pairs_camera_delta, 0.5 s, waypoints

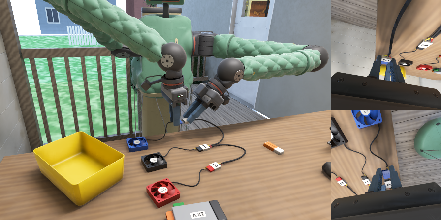R 32 34 743, 6 91 42, -32 -38 87, 20. L 79 26 757, -66 75 8, 32 38 -87, 23. Camera 390, 2 -92 -39

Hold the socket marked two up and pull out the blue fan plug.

R: position x=+4 y=+35 z=-4 grip=-20 | L: position x=+0 y=+29 z=+11 grip=-23
